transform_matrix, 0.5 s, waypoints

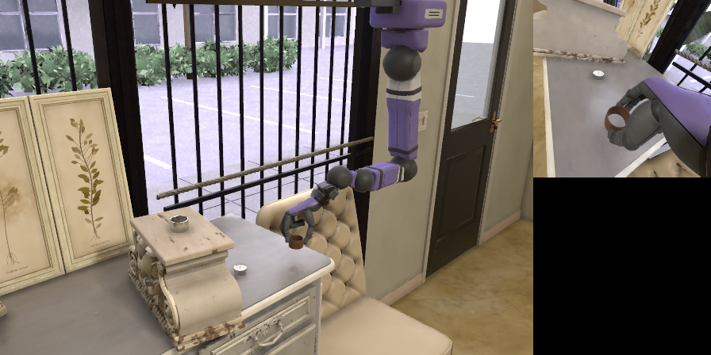R 402 -71 55, 35 19 -92, 66 -75 9, 38, tips 15 17 122, 24 70 123, 6 70 122, -8 28 68, -16 30 59. Base. Camera 1373 820 703, -65 -68 -32, -72 69 0
matrix: 0.668 0.660 0.345 0.402 0.639 -0.746 0.189 -0.071 0.382 0.095 -0.919 0.055; gripper: 0.038; thumb: 0.015 0.017 0.122; index: 0.024 0.070 0.123; middle: 0.006 0.070 0.122; ring: -0.008 0.028 0.068; little: -0.016 0.030 0.059
base: 0.000 0.000 0.000

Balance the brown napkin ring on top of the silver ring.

matrix: 0.617 0.663 0.424 0.487 0.661 -0.729 0.178 -0.081 0.427 0.170 -0.888 0.147; gripper: 0.023; thumb: 0.017 0.039 0.117; index: 0.022 0.057 0.120; middle: 0.006 0.060 0.119; ring: -0.008 0.028 0.064; little: -0.017 0.031 0.057
